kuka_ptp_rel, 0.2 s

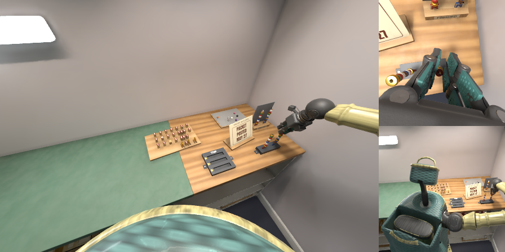R joints 134 70 37 113 84 55 -142, 729 -457 153, 41 3 -91, 7 -100 0, 15. Torso joints 665. Base. Camera 133 10 669, 73 10 -68, 14 -99 0

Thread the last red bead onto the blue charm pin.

PTP_REL {A1 -0.05, A2 -0.05, A3 0.01, A4 -0.06, A5 0.05, A6 -0.05, A7 -0.02}
GRIP(30.5)
